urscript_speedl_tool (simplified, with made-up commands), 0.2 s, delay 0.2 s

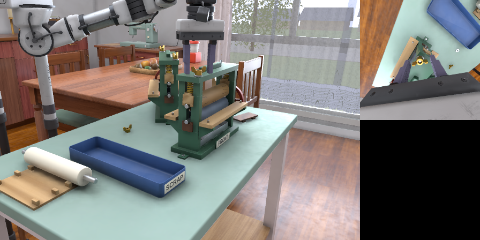R 50 132 780, 0 100 0, -97 0 -22, 51. Base. Camera 1229, 0 33 94, 100 -1 0

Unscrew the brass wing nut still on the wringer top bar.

speedl(in_tool([-0.061, 0.007, -0.035, 0.00, 0.00, 0.00]), a=5)
rq_move(138)
set_base([0.000, 0.000, 0.00])
